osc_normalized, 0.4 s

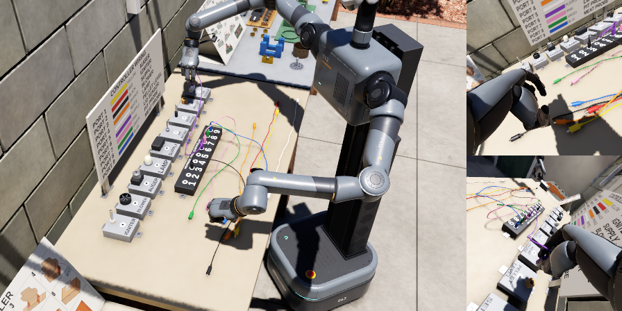R 478 -500 172, 4 5 -100, 57 82 6, 3, tips 17 35 123, 24 55 124, 6 54 124, -14 43 56. L 639 207 107, -11 -21 -97, -77 64 -5, 10, tips 17 -28 108, 26 -65 109, 6 -44 75, -13 -40 66. Base. Camera 1090 1214 1361, -32 -67 -66, -91 41 3

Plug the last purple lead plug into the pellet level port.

[-0.010, -0.058, -0.388, 0.013, 0.023, 0.002, 1.00, 0.000, 0.000, 0.000, 0.000, 0.000, 0.000, 0.000, 0.000, 0.000, 0.000, 0.000, 0.000, 0.024, 0.088, -0.297, 0.225, -0.139, 0.026, 0.80, 0.000, 0.000, 0.000, 0.000, 0.000, 0.000, 0.000, 0.000, 0.000, 0.000, 0.000, 0.000, 0.000, 0.000, 0.000]
